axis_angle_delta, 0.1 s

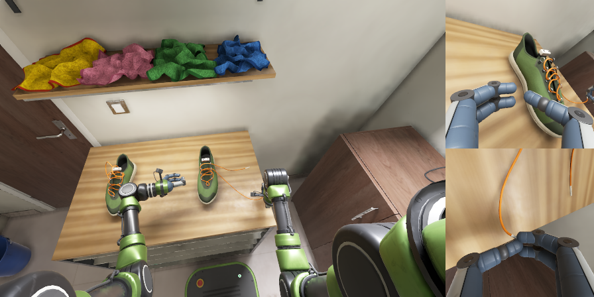R 435 -270 925, 42 -10 -90, 90 -11 43, 0, tips 0 -4 128, 12 4 131, -12 4 130. L 558 121 979, 58 -65 -50, -50 -76 41, 10, tips 0 15 130, 12 -13 131, -12 -13 131. Base. Camera 106 -11 1785, 59 -9 -80, -15 -99 0

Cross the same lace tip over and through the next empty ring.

right position: 2.2 2.4 -0.9; rotation: -0.28 0.18 0.94 26.5; gripper: 0.1; thumb: 0.0 0.2 -0.1; index: 0.0 -0.3 -0.2; middle: 0.0 -0.2 -0.1
left position: 0.0 0.0 0.0; rotation: -0.52 -0.52 -0.68 0.2; gripper: 1.1; thumb: 0.0 -0.1 0.0; index: 0.0 0.0 0.0; middle: 0.0 0.0 0.0
base: 0.0 0.0 0.0
